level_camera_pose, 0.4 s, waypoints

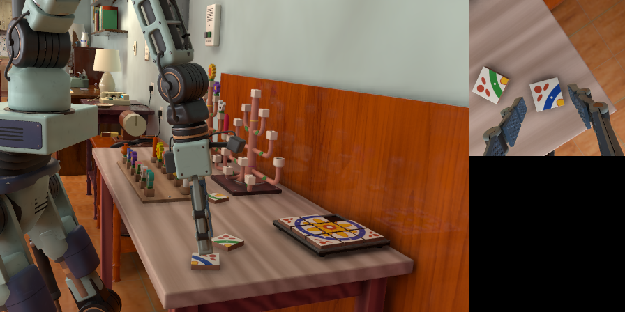R -35 321 813, 18 98 1, 4 0 -100, 70. Camera 379, 1 20 98, 100 -6 0
R491580453518598501504500400070

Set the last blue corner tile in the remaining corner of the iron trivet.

R491588453517598500504499400070
